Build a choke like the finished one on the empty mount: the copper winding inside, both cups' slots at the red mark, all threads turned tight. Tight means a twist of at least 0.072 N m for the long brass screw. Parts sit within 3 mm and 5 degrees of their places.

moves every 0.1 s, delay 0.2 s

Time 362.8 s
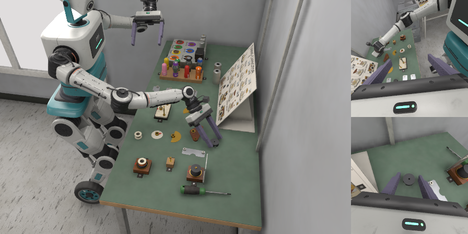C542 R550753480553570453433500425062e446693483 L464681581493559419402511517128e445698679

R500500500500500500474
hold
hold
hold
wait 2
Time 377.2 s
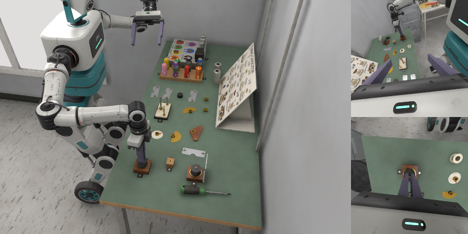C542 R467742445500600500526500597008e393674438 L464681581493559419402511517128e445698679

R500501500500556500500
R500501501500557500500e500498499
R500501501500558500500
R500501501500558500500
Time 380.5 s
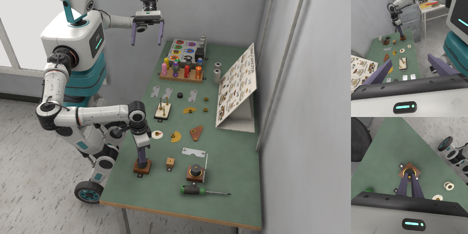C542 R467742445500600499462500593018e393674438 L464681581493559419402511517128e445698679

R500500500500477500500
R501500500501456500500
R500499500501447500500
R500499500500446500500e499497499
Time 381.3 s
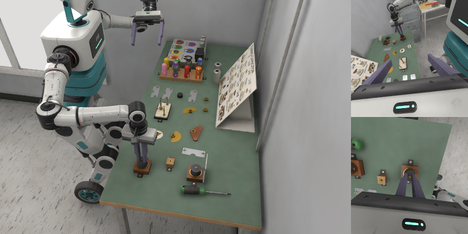C542 R467742445500600500401500511016e393674438 L464681581493559419402511517128e445698679

R500500500500445499500
R500499500500445500500
R500499500500445500500
R500500500500446500500e501497499
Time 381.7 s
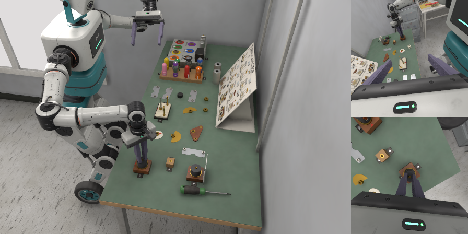C542 R467742445501600500425500434016e392674438 L464681581493559419402511517128e445698679

R500500500500446500500
R500499500500445500500
R500500500500445500500
R500500500500445500500
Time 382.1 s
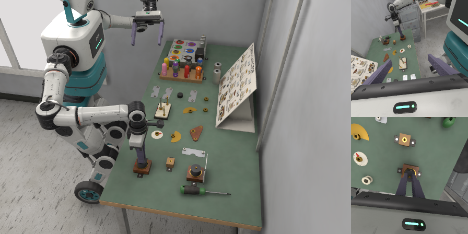C542 R467742445500600500498500400016e392673438 L464681581493559419402511517128e445698679

R500500500500445500500
R500500500500445500500
R500500500500445501500
R500500500500446501500
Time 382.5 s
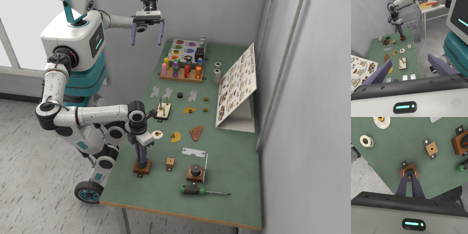C542 R467742445501600500573500432016e392674438 L464681581493559419402511517128e445698679

R500500500501446500500e500497499
R500500500501445500500
R500499499500445500500
R500500500500445500500
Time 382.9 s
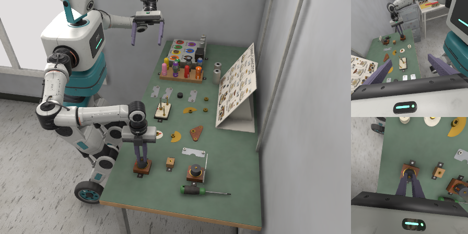C542 R467742445500600501600500508016e393674438 L464681581493559419402511517128e445698679

R500500500500445500500
R499500500500445500500
R500500500500445500500
R500500500500449500484
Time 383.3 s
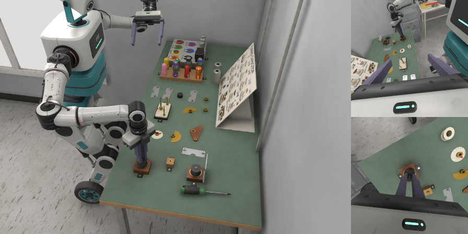C542 R467742445500600500561500579016e393674438 L464681581493559419402511517128e445698679

R500500500500468500500
hold
hold
R500500500500504500500
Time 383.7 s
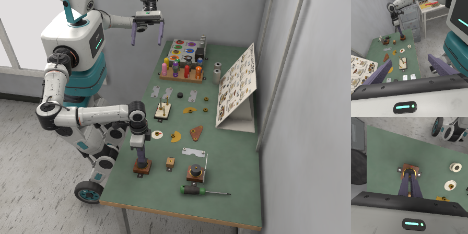C542 R467742445500600500506500600008e393674438 L464681581493559419402511517128e445698679

R500500500500525500500
R500500500500547500500e501497499
R500500500500557500500
R500500500500559500500
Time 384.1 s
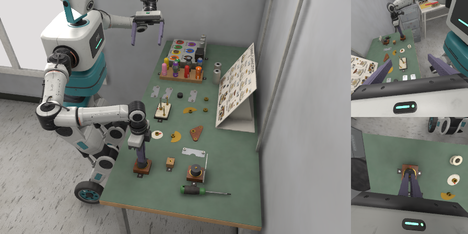C542 R467742445500600500531500595008e393674438 L464681581493559419402511517128e445698679

R500500500500559500500
R500500500500559500500
R500500500500559500500
R500500500500559500500
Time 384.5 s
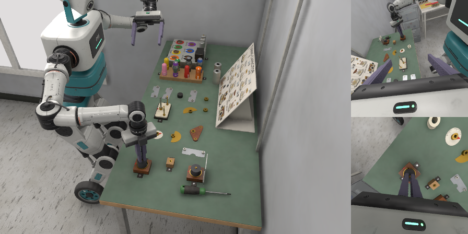C542 R467742445500600500594500535008e392674438 L464681581493559419402511517128e445698679

R500500500500559500500
R500500500500559500500e502497499
R500500500500559500500
R500500500500559500500
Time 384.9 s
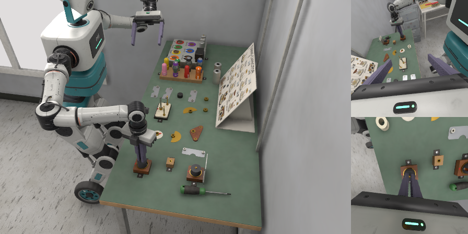C542 R467742445500600500586500449008e392674438 L464681581493559419402511517128e445698679

R500500500500559500500
R500500500500559500500
R500500500500559500500
R500500500500559501500
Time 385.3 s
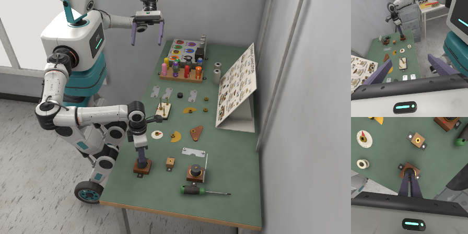C542 R467742445500600500514500401008e392674438 L464681581493559419402511517128e445698679

R500500500500559501500
R500500500500559500500
R500500500499559500500e500497499
R500500500500559500500
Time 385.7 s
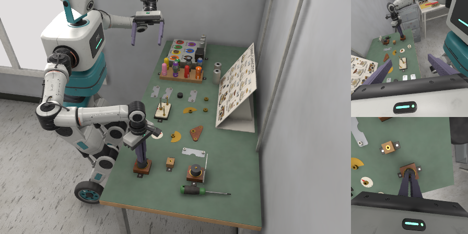C542 R467742445500600500431500427008e392674438 L464681581493559419402511517128e445698679

R500500500500559500500
R500500500500559500500
R500500500500559500500
R500500500500559500500
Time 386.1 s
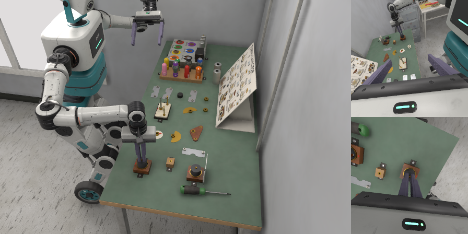C542 R467742445500600500400500508008e392674438 L464681581493559419402511517128e445698679

R500500500500559500500
R500500500500555501500
R500500500500534501500
R500500500500512500500
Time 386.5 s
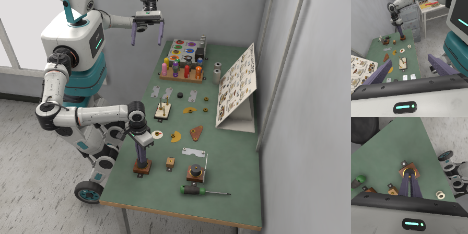C542 R467742445500600500444500583008e392674438 L464681581493559419402511517128e445698679

hold
hold
R500500500500500500510
R500500500500500500508
hold
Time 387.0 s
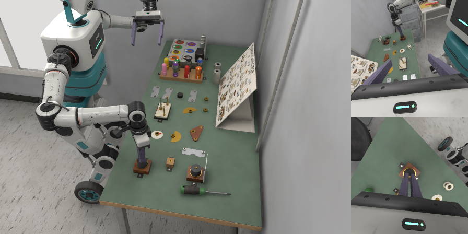C542 R467742445500600500461500592008e392674438 L464681581493559419402511517128e445698679

hold
R500500500500496500500
R500500500500475500500
R500500500500453500500e500497499
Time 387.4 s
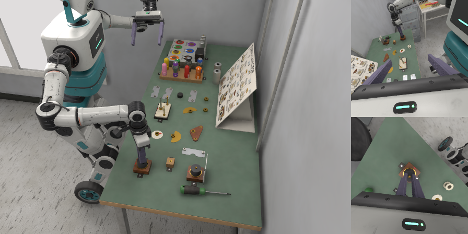C542 R467742445500600500461500592016e392674438 L464681581493559419402511517128e445698679

R500500500500443500500
R500499500500441500500
R500500500500441500500
R500500500500441500500
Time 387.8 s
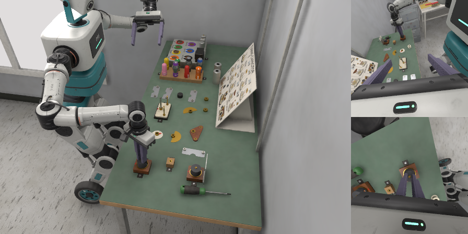C542 R467742445500600500417500555016e392674438 L464681581493559419402511517128e445698679

R500500500500441500500
R500500500500441500500
R500500500500441500500
R500500500500441500500e500497499
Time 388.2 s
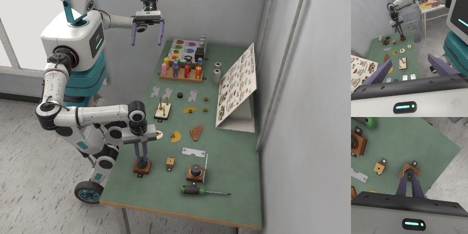C542 R467742445500600500405500469016e392674438 L464681581493559419402511517128e445698679

R500500500501441500500
R500500500501442500500
R500500500500442500500
R500500500500441500500
